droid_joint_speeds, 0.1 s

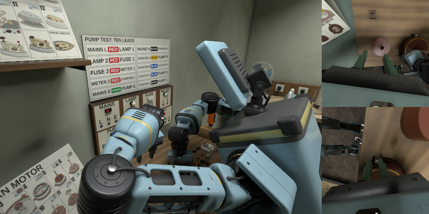R joints 126 -3 -103 98 -76 78 -21, 353 80 70, -12 -6 -99, 87 47 -13, 19. L joints 148 63 -102 130 -81 84 52, 422 252 220, 24 -7 -97, -26 -97 0, 45. Torso joints 397. Base. Camera -31 664 651, 63 -70 -33, -74 -67 1

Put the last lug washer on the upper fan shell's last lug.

[0.34, 0.16, 0.22, 0.59, 0.15, -0.20, 1.74, 0.83, -0.05, -0.01, -0.03, 0.01, -0.04, -0.04, 0.01, 0.59, 0.016, 0.000, 0.000, 0.00]
